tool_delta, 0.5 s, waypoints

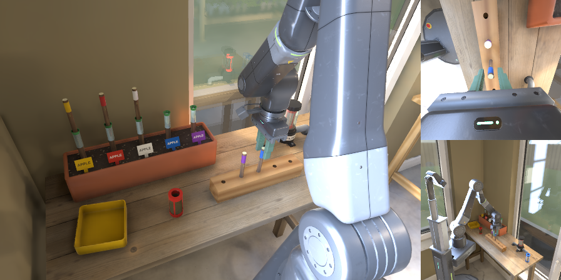R 176 549 630, -2 100 -1, -39 0 92, 30. Base. Camera 684, 3 63 77, 100 -4 0

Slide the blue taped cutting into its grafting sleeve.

R500500508500500500480 B499500500
